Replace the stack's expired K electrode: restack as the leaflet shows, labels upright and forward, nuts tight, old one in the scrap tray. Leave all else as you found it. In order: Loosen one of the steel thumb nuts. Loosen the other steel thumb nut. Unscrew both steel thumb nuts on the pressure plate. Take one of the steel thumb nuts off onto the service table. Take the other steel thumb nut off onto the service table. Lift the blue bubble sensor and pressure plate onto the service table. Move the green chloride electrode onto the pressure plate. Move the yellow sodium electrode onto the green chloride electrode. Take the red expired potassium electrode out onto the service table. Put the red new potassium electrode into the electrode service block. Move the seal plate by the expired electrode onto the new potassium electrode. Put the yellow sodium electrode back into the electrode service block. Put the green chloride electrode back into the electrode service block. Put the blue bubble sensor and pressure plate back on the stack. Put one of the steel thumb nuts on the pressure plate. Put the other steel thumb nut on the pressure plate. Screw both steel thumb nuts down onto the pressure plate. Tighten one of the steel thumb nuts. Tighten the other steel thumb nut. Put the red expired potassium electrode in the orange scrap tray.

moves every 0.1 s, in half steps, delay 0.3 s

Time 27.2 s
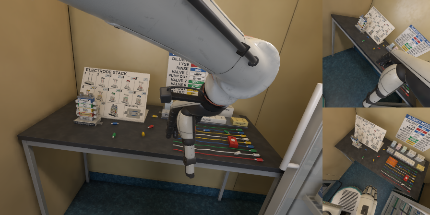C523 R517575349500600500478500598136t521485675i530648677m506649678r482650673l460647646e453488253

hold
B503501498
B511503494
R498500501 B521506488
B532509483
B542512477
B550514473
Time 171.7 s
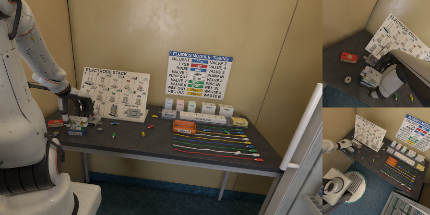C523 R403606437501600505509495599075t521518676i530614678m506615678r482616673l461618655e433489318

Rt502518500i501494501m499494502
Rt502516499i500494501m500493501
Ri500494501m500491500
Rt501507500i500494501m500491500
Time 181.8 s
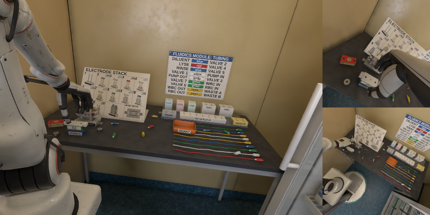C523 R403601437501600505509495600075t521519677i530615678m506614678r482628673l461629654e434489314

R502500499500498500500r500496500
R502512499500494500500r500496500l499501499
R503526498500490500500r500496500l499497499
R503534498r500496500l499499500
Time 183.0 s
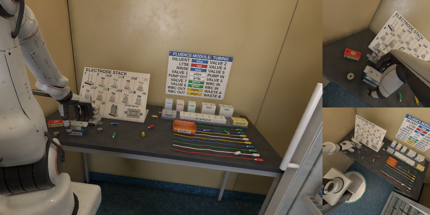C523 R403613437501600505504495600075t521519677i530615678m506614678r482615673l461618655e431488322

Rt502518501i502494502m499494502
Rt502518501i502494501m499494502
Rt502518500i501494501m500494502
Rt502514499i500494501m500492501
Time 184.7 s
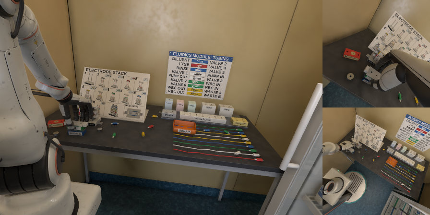C523 R403612437501600505505495600034t523545678i530601681m505601682r482615673l461618655e431488321

R502436503
R502416511
R503406524500500500500
R504404540
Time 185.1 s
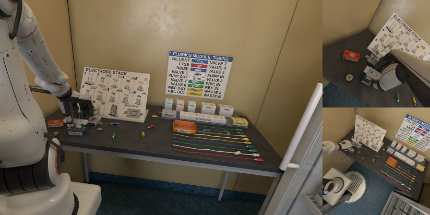C523 R403608437501600505505495600034t523545678i530601681m505601682r482615673l461618655e432489318

R505410553500502500500
R505424568502504499500
R505434579502504499500
R506448581502504499500
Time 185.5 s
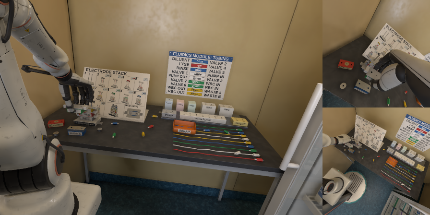C523 R403589442501600505505495600034t523545678i530601681m505601682r482615673l461618655e434489313

R508460576
R507484560504502500500
R505506537
R502510515
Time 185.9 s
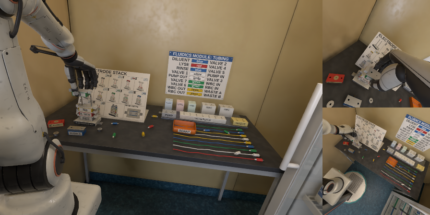C523 R404575458501600505507495600034t523545678i530601681m505601682r482615673l461618655e430488324

hold
hold
hold
hold
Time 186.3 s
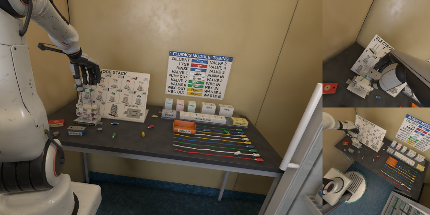C523 R405574468501600506508494599034t523545678i530601681m505601682r482615673l461618655e428488332

R502502496500502500500
R503504498
R502506499
R502508499
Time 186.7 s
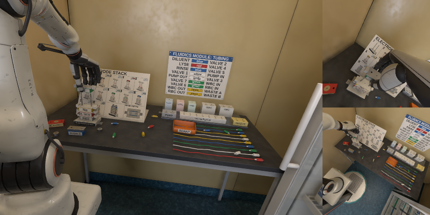C523 R405574468501600507508493599034t523545678i530601681m505601682r482615673l461618655e428488332

R501508497
R502506499
R502504499
R502506499
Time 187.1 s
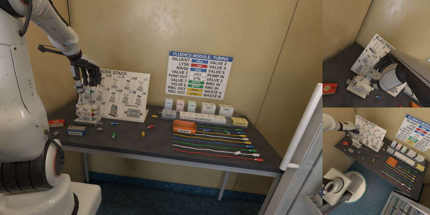C523 R405576467501600506509493599034t523545678i530601681m505601682r482615673l461618655e428488332

R501508497
R501510497
R502510499
R502508499
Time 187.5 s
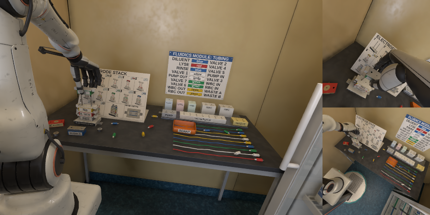C523 R405577467501600506509493599034t523545678i530601681m505601682r482615673l461618655e428488333

R502506499
R501504497
R501504497
R502506499
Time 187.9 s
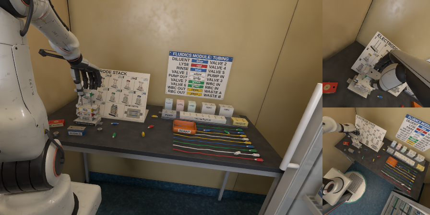C523 R405580467501600506509494599034t523545678i530601681m505601682r482615673l461618655e428488333

R502508499
R502508499
R501506497
R501504497
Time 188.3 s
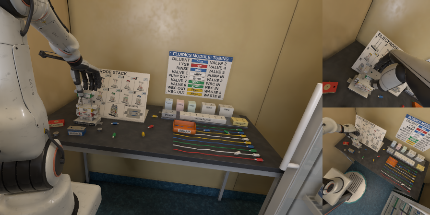C523 R405581467501600507509493599034t522545678i530601681m505601682r482615673l461618655e428488334

R502502499
hold
hold
hold
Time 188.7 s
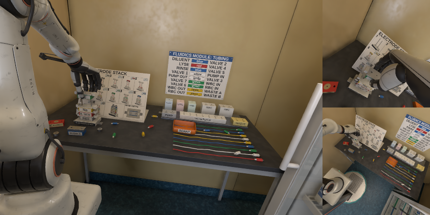C523 R405583467501600506509493599034t522545678i530601681m505601682r482615673l461618655e428488334

R501518497
R501540497
R502546499
R502538499
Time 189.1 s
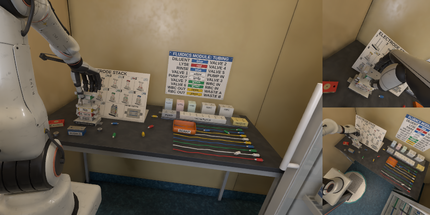C523 R405584468501600507509493599034t522545678i530601681m505601682r482615673l461618655e428488334

R501528497
R502520496
hold
R502500499
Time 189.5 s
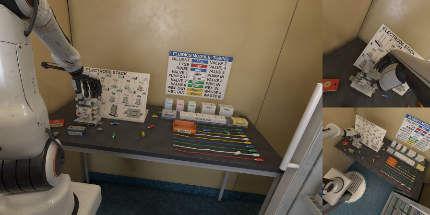C523 R405593467501600506509494599034t522545678i530601681m505601682r482615673l461618655e427488338

hold
hold
R502498499t498503499i500493499m501492498
Rt499501500i500498500m500497500
Rt500501500i500501500m500501500r500501500l500501500
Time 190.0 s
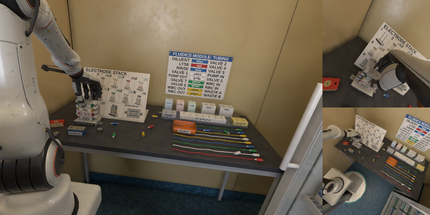C523 R405595467501600506509493599034t522545678i530601681m505601682r482615673l461618655e427488339

Rt500501500i500502500m500502500r500502500l500502500
R502498496t500500499i500502499m500502499r500503500l500503500
R501492497t500498499i500502499m500502499r500503500l500503500
R502468499t500493499i499503499m500504499r500505500l500505500
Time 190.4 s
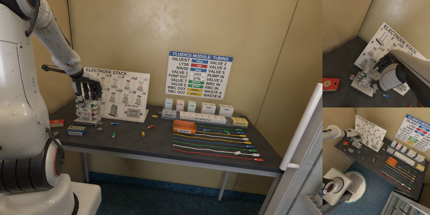C523 R405595468501600507509493599038t522543679i531602681m505602682r482616673l461619655e427488339

R502444499t500489499i499503499m501505498r500510500l500508499
R502428499t499486499i500505498m501507497r500514500l500511497
R501426497t499485499i500508498m501509497r500516500l500512496
R500428486t500486500i500509499m500510499r500514500l500511495
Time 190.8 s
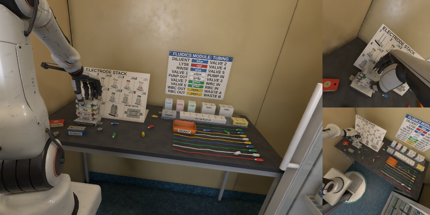C523 R405591467501600507509493599046t522539678i530605680m505606681r482621673l460625655e427488338

R500438469498498501500t500491500i500505500m500505500r500507500l500506497
R498474444498496501500m500499500r500501500l500501500
R497516424497494499500r500497500l500497502
R496544415497494499500r500496500
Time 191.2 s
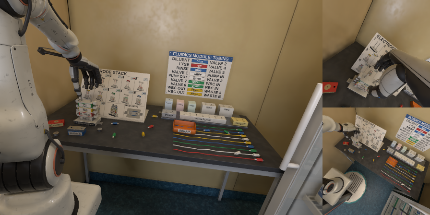C523 R405575466501600507509493599074t521521677i530615678m506617678r482641673l460640650e428488331

R496558415498494501500r500496500l500497502
R496572427497494502500r500496500l500498501
R497582440496494500500r500496500l500498501
R498592456r500496500l500497501
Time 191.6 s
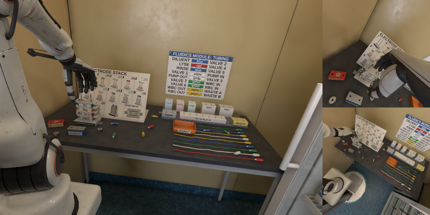C523 R404579450501600507505493600075t521518677i530615678m506615678r482638673l461637651e432489318

R500596469r500496500l500496502
R499580484r500495500l500496501
R500562493r500495500l500497501
R501534497r500496500l500497501
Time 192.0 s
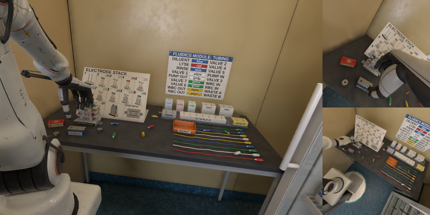C523 R403598438501600505502495600075t521518677i530615678m506615678r482632673l461633653e434490312

Rr500496500l500497501
Rr500496500l500496501
Rr500496500l500496501
R500500500r500496500l500496500
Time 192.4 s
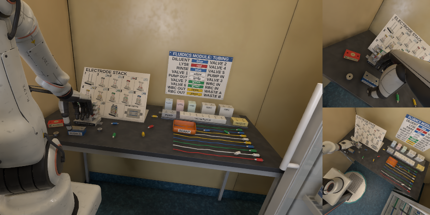C523 R403609436501600505502495600075t521518677i530615678m506615678r482627673l461629654e432489318

R500514500500498500500r500495500l500496500
R502530499r500495500l500496500
R503538501r500496500l500496500
R503536501r500497500
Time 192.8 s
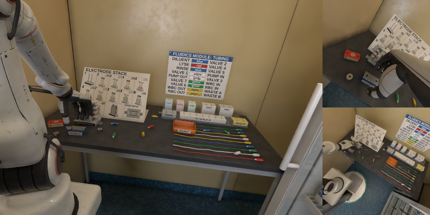C523 R403609437501600505502495600075t521518677i530615678m506615678r482621673l461623655e432489318

R502534499
R502530499499498503500
R500518500
R500506500500500500500
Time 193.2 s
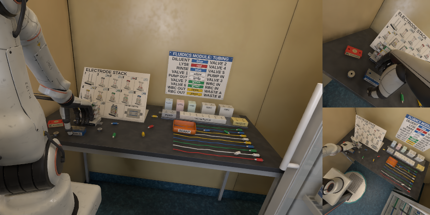C523 R403617437501600505501495600075t521518677i530615678m506615678r483616673l461618655e431488324

R502498499
hold
Rt501510500i500491500m500491500
Rt502519501i502494502m499494503
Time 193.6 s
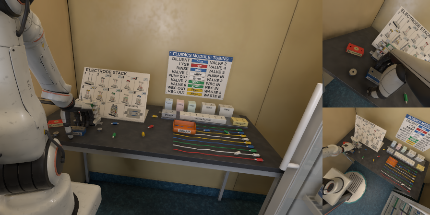C523 R403621437500600504500496600075t521518677i530615678m506615678r483616673l461618655e429488328

Rt502519500i501494501m499494502
Rt502518500i500494501m499493502
Rt502513499i500493500m500491500
Ri500493501m500491500
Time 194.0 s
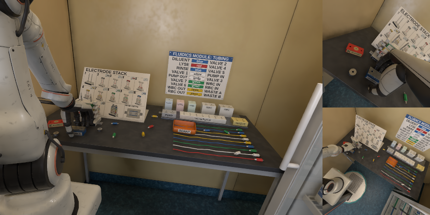C523 R403620437500600504500496600056t523532677i531609680m505609680r483616673l461618655e429488328

Rt500507499i500492500m501490498
Rt500512497i499492500m501490498
Rt500517496i499490499
Rt499520495
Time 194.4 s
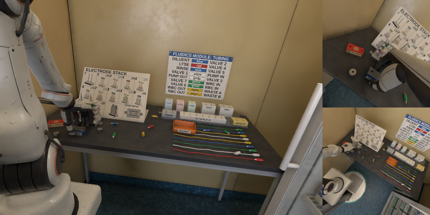C523 R403620437500600504500496600036t525544677i531602680m505601681r483616673l461618655e429488328

Rt499522494
Rt498524494
hold
hold
R500498500
